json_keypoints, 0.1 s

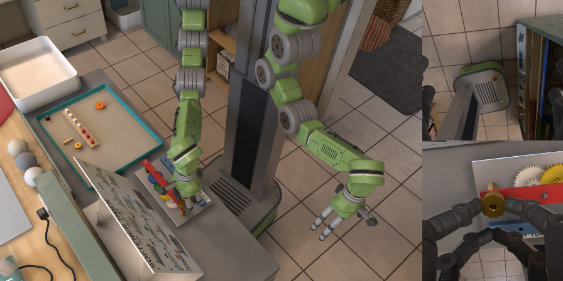R 490 168 90, 0 0 -100, -23 -97 0, 17, tips 18 -16 146, 18 18 146, -18 5 145, -18 -5 145. L 245 556 125, 0 0 -100, 96 -29 0, 126, tips 18 74 147, 18 -74 147, -18 -74 147, -18 74 147. Base. Camera 905 618 1135, -48 -42 -77, -68 73 2
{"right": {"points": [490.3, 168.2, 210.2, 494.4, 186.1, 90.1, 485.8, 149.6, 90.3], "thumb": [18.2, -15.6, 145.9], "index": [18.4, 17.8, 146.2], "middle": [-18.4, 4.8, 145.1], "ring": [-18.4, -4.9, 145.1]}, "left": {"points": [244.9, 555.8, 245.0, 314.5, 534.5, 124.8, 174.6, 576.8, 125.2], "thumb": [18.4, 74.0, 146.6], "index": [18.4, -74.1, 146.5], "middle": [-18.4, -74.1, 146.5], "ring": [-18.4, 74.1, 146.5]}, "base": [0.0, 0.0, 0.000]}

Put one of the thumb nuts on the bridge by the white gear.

{"right": {"points": [495.7, 175.2, 209.6, 502.8, 183.2, 89.6, 487.7, 166.5, 89.7], "thumb": [18.4, 6.8, 134.9], "index": [18.4, -13.7, 130.9], "middle": [-18.4, -23.2, 127.1], "ring": [-18.4, 23.0, 127.1]}, "left": {"points": [245.7, 555.8, 244.9, 315.1, 534.5, 124.6, 175.2, 576.8, 125.2]}, "base": [0.1, 0.0, 0.000]}
